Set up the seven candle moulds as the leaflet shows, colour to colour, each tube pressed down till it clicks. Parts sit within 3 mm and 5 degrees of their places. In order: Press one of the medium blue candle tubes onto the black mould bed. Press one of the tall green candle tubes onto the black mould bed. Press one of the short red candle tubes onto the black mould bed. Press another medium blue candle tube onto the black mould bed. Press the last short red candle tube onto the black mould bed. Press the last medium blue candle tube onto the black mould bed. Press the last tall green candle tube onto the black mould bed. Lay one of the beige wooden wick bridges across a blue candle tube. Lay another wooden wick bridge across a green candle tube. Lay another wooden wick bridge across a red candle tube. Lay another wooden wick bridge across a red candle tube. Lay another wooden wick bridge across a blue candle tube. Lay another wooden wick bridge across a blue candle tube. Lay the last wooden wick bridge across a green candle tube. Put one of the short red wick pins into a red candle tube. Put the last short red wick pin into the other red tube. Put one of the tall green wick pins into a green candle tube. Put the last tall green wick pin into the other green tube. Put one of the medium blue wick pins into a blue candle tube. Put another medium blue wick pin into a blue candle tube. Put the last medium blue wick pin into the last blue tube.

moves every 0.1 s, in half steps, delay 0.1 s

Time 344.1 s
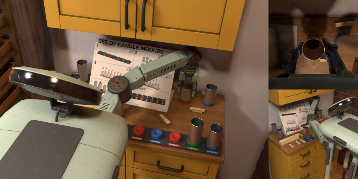C537 R571736571505598520598500478054e489701523

hold
hold
hold
hold
R501482497
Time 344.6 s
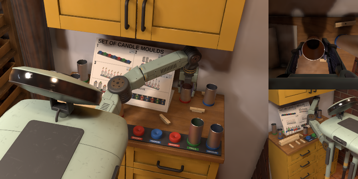C537 R571736571505598520598500478053e489701523

R499466492503502501500
R494460470503508503500
R489466449506516504500
R481474426506522506500
R473480410506528506500
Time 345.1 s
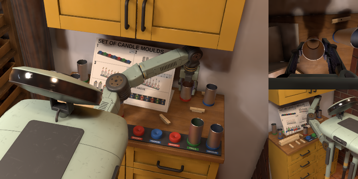C537 R570730565505597523596502472053e486697522

R469488397506530504500e437492515
R468496393506532504500
R468496393503532503500
R466488393501532502500
R467476397498532501500
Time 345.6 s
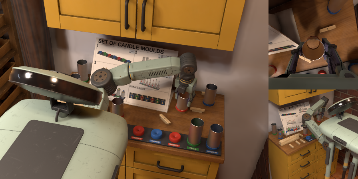C537 R561726537509596528584508446053e468694526

R465468398494534502500
R465466402490534501500
R465472404488532502500e482504504
R472484412487530500500e491510505
R482496422487526500500e500514506
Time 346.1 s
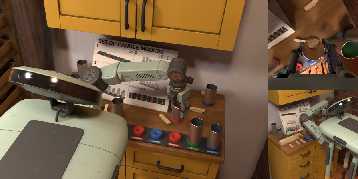C537 R552720514515597521566505425053e462692526

R494502439489518499500e508512504
R502504457492512501500e511510502
R503504478
R501502491498504501500
R500500500
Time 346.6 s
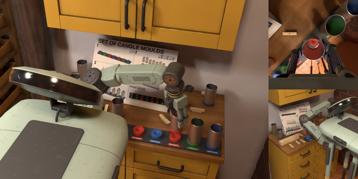C537 R550720499518598511554500416053e463695527

hold
hold
hold
R502514499
R503528501
R501540502
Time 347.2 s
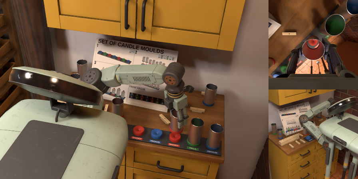C537 R550721499518598511553500415053e463695527

R500542500
R499540498
R500532500
R500526500
R500524500
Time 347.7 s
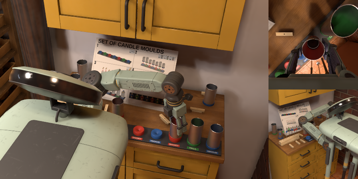C537 R551731499518598511553500415053e462700529

R500522500
R500522500
R500522500
R500526500
hold
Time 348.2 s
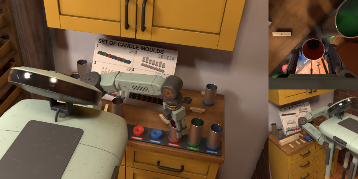C537 R551734499518598511553500415053e461702529

hold
R500510500
R500504500
hold
hold
R500500500
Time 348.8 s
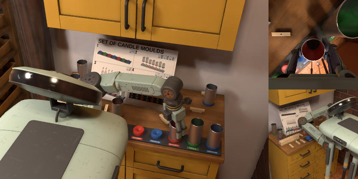C537 R551735499518598511553500415053e461702529

R500496500
hold
hold
R500498500500498500511
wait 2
R500502500498500501500
hold
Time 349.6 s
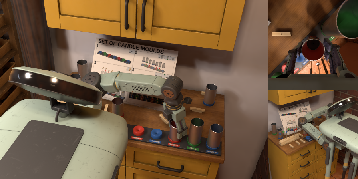C537 R551735499518598511554500416064e461701529

hold
hold
hold
R500482500e506498500
R500462500
R500448500
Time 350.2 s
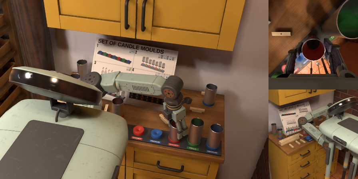C537 R551734500518598511554499416064e462702529

R500444500
R497446510502500499500
R493454523504496499510
R497464541507492496500
R507476557508490493500
